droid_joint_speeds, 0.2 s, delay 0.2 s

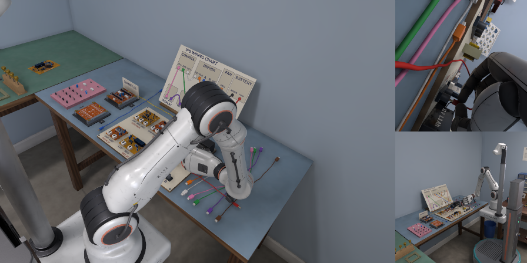R joints 21 38 122 47 97 88, 558 104 881, 73 63 -26, -66 75 -5, 0, tips 23 54 155, 27 77 157, 10 64 90, -15 60 80, -31 59 73. Torso joints 502. Base. Camera -134 -354 1719, 62 42 -66, 63 -77 11

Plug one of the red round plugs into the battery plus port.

[0.01, 0.06, -0.02, 0.00, -0.01, -0.03, 1.00, 0.000, 0.000, 0.000, 0.000, 0.000, 0.000, 0.000, 0.000, 0.000, 0.000, 0.000, 0.000, 0.000, 0.000, 0.000, 0.000, 0.000, 0.000, 0.00]
